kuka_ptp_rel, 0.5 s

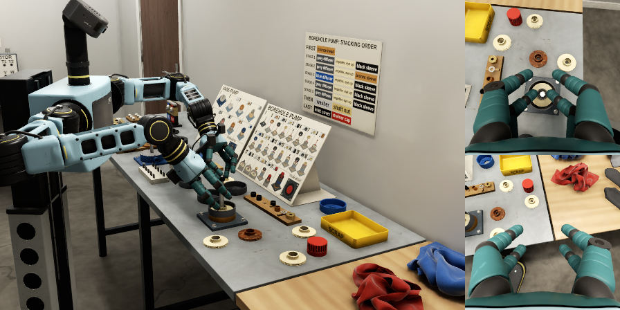R joints 83 96 -75 127 -94 57 -76, 476 -330 240, 60 22 -77, 34 -94 0, 56, tips 19 -36 131, 19 36 131, -19 36 131, -19 -36 131. L joints 87 51 -94 123 -109 48 -67, 469 32 166, 37 -53 -76, -82 -57 0, 28, tips 19 22 131, 19 -22 131, -19 -15 131, -19 15 131. Torso joints 701. Base. Camera 572 -1493 708, -5 95 -30, 100 5 0

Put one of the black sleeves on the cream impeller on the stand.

R: PTP_REL {A1 -0.02, A2 -0.06, A3 -0.01, A4 -0.07, A5 -0.01, A6 -0.01, A7 -0.01}
R: GRIP(57.0)
L: PTP_REL {A1 -8.86, A2 -2.03, A3 -3.80, A4 -4.31, A5 -11.48, A6 -6.39, A7 1.97}
L: GRIP(27.6)
